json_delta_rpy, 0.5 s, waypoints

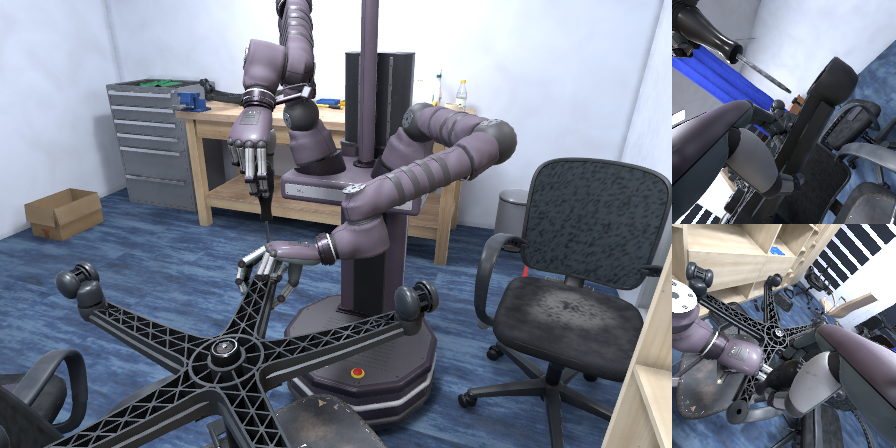R 646 -11 1084, -1 -1 -100, 97 23 -2, 27, tips 20 19 140, 23 62 141, 6 61 140, -9 36 57, -23 36 52. L 723 2 884, 45 -45 -77, -19 80 -58, 44, tips 15 -9 140, 24 -66 141, 6 -70 141, -9 -36 58, -23 -36 52. Camera 1365 404 1370, -86 -32 -41, -34 94 0

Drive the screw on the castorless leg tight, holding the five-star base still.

{"right": {"position": {"x": -0.3, "y": -1.0, "z": 6.1}, "rotation": {"roll": 0.2, "pitch": -0.8, "yaw": 53.1}, "grip": 0.11, "thumb": {"thumb_x": -2.2, "thumb_y": 25.9, "thumb_z": -6.1}, "index": {"index_x": -1.0, "index_y": -13.5, "index_z": -5.1}, "middle": {"middle_x": -0.1, "middle_y": -10.9, "middle_z": -5.2}, "little": {"little_x": 0.0, "little_y": 0.0, "little_z": -0.1}}, "left": {"position": {"x": 0.2, "y": -0.2, "z": 0.1}, "rotation": {"roll": 0.2, "pitch": -0.1, "yaw": -0.1}, "grip": 0.26, "thumb": {"thumb_x": -1.0, "thumb_y": -31.7, "thumb_z": -7.0}, "index": {"index_x": -2.1, "index_y": 15.5, "index_z": -4.4}, "middle": {"middle_x": -0.5, "middle_y": 16.6, "middle_z": -5.8}, "ring": {"ring_x": 0.0, "ring_y": -0.1, "ring_z": 0.0}, "little": {"little_x": 0.0, "little_y": -0.1, "little_z": 0.0}}}
